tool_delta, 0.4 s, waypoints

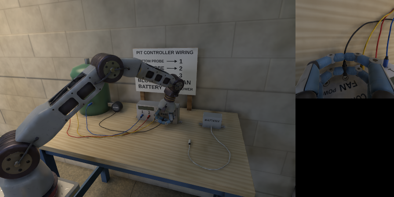R 54 523 907, -28 96 8, -90 -29 34, 0, tips 18 -7 130, 18 6 130, -18 10 129, -18 -11 129. Base. Camera 556, -2 38 93, 100 6 0

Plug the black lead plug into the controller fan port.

R489500500t500516487i500476481m500477484r500523484
